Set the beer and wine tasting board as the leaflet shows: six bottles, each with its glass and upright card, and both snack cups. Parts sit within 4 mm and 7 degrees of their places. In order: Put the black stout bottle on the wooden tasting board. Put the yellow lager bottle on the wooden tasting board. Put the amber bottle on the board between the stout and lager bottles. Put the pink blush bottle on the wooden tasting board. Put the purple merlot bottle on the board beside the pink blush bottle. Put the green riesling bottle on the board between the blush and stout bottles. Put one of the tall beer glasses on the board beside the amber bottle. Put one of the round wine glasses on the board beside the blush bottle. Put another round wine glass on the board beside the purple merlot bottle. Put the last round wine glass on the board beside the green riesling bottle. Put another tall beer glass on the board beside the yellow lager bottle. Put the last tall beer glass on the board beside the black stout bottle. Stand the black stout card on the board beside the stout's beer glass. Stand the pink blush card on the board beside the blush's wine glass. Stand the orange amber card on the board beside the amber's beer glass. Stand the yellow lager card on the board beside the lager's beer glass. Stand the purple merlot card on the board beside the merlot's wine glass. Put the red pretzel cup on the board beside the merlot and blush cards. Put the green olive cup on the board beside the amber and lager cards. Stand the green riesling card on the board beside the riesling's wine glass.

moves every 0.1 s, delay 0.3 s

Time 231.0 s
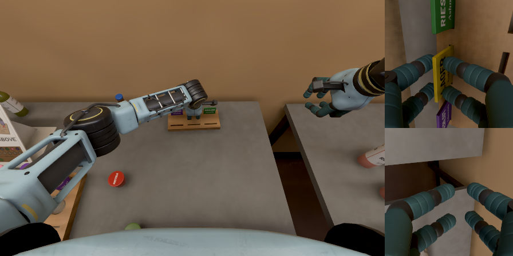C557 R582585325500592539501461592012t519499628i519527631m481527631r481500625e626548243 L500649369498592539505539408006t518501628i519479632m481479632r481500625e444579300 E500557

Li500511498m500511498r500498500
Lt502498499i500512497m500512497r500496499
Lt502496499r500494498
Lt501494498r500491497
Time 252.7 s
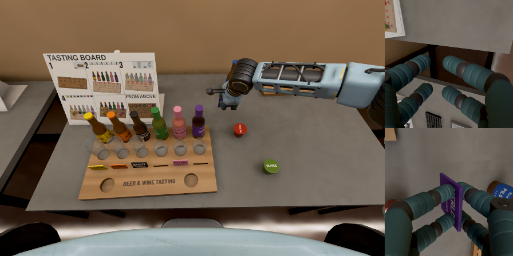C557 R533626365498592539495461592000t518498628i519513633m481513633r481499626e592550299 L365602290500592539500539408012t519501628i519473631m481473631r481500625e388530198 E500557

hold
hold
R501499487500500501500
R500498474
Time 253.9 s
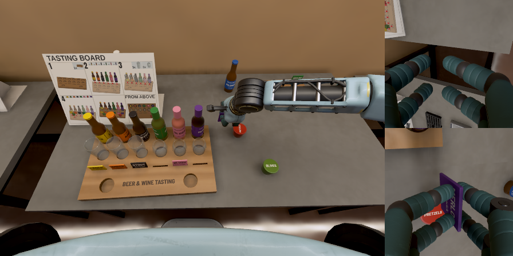C557 R531625342495591540496460591000t518498628i519513633m481513633r481499626e601549292 L364603289500592539500539408012t519501628i519473631m481473631r481500625e388531198 E500557

R459503450500500503500
R458512454500500504500
R465528463
R474540472500500504500e471530511
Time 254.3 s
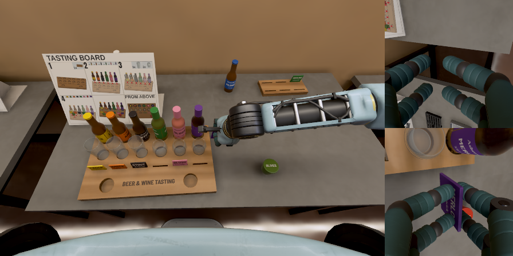C557 R522623323491591540498460591000t518498628i519513633m481513633r481499626e599550294 L364602290500592539500539408012t519501628i519473631m481473631r481500625e388531198 E500557

R486541483
R494535490
R499522496
hold
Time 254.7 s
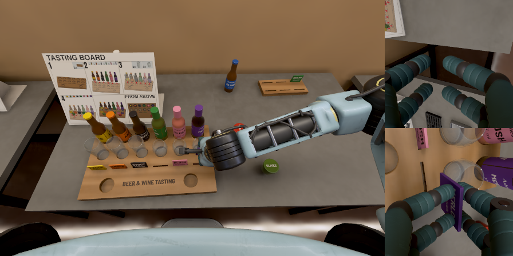C557 R510631310489591540499459591000t518499628i519513633m481513633r481499626e588558300 L364602290500592539500539408012t519501628i519473631m481473631r481500625e388530198 E500557

hold
R501500499
hold
hold
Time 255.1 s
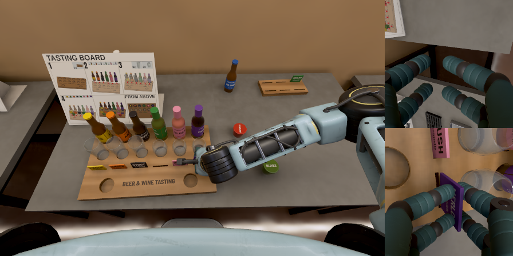C557 R508640308487591540500459591000t518499628i519513633m481513633r481499626e585564300 L364602289500592539500539408012t519501628i519473631m481473631r481500625e388530198 E500557

R501501499
R501503499501500500500
R502505498502499499500
R502506499
R502507499
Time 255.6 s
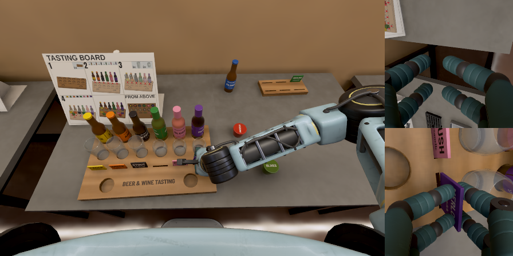C557 R508640308487591540500459591000t518499628i519513633m481513633r481499626e585564300 L364602290500592539500539408012t519501628i519473631m481473631r481500625e388530198 E500557

R502506499500500500500
R504505499
R503504499500500497500
R500504499500500492500
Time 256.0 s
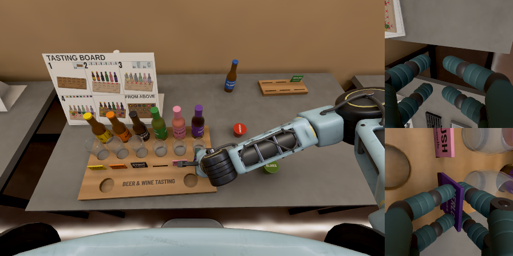C557 R508642308487590542498458591000t518499628i519513633m481513633r481499626e585565300 L364602290500592539500539408012t519501628i519473631m481473631r481500625e388530198 E500557

R497505499501500491500
R496505499501500492500
R497506499501500494500e482502505
R499506498500500496500
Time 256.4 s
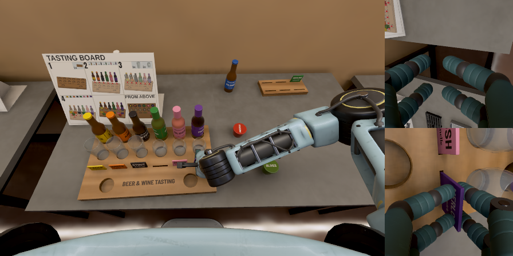C557 R508644308492591542496458591000t518499628i519513633m481513633r481499626e583566300 L364602290500592539500539408012t519501628i519473631m481473631r481500625e388530198 E500557

R500506498
R501505499
hold
hold
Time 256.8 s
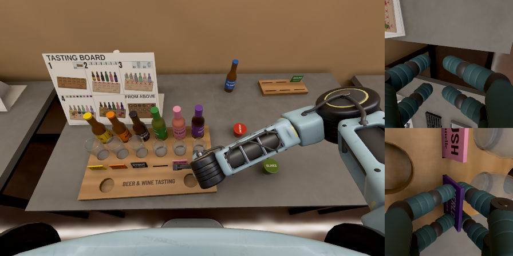C557 R507646307498591542493458590000t518499628i519513633m481513633r481499626e577567302 L364602289500592539500539408012t519501628i519473631m481473631r481500625e389530198 E500557

Rt500499500i500498499m500497499r500501499
Rt501499501i500509500m500509500r500502499
Ri500508499m500508499
Rr500503498
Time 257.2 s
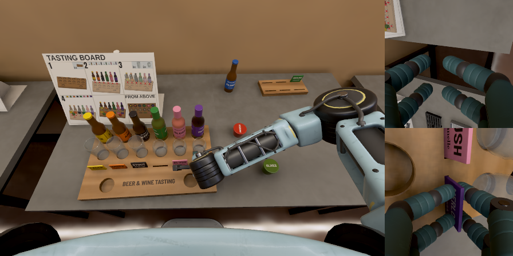C557 R507647307499591542493458591000t518499628i519513633m481513633r481499626e576567302 L364602290500592539500539408012t519501628i519473631m481473631r481500625e388530198 E500557

Rt500501500i500510500m500509499r500502499
Ri500506501m500506501r500501500
Ri500504501m500504501r500499501
Ri500500501
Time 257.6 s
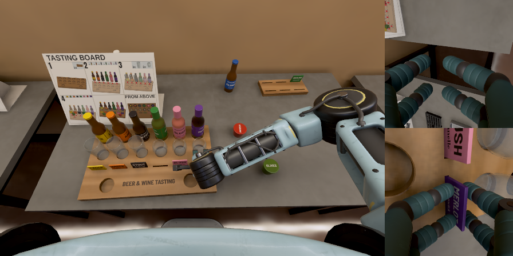C557 R507647307499591542493458591007t519498629i519521633m481521632r481501625e576568302 L364602290500592539500539408012t519501628i519473631m481473631r481500625e388530198 E500557

Ri500499500m500499500
Rm500499500
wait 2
R501500497
R501498496
R501491496
R501481498i500501499m500501499
R501468499i500502498m500501498
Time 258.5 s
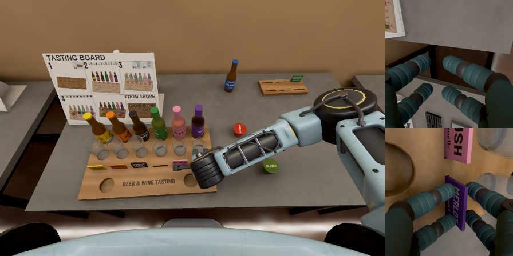C557 R507647307499591542493458591010t519499628i519525634m481525633r481501626e576568302 L364602290500592539500539408012t519501628i519473631m481473631r481500625e388530198 E500557

R501459499m500502498e505477504
R501458499
R501463499
R501476499
